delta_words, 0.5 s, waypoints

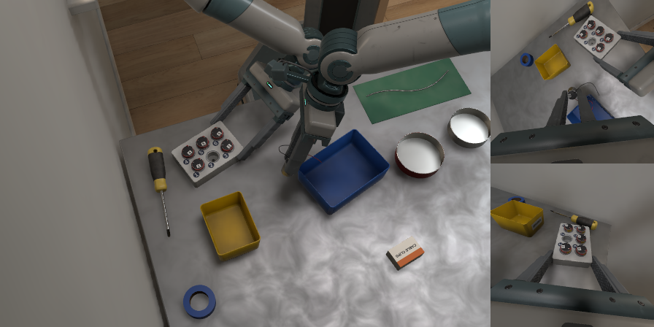R -56 1088 618, -65 62 -45, -57 0 82, 93. L 70 976 500, -26 93 -24, 3 26 97, 23. Camera 1913, -2 89 45, 100 2 0

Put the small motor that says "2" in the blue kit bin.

R right 0 tipaway 0 close 10 L right 80 away 20 tipnear 9 cw 20 tipleft 5 close 23
